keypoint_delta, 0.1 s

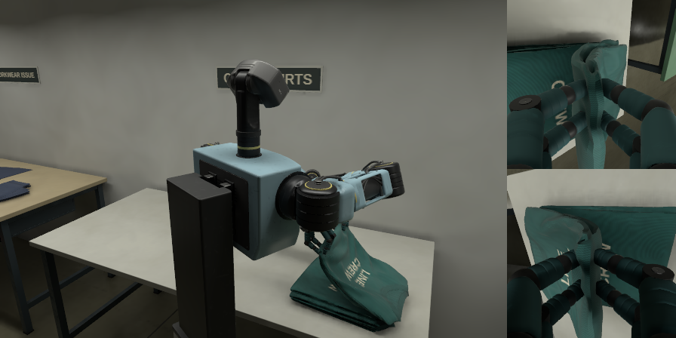R 229 639 1115, 29 94 -18, -80 34 50, 4, tips 18 -12 129, 19 8 127, -19 10 128, -19 -11 130. L 333 639 1283, 50 81 -31, 69 -59 -43, 4, tips 19 12 129, 19 -8 128, -19 -9 128, -19 11 130. Base. Camera 865, 0 30 95, 100 2 0

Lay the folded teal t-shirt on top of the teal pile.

R495505504492503504499499500t500522488i500472481m500470480r500533477 L494504505495505502501499498t500478488i500529481m500530480r500466476 B500500500
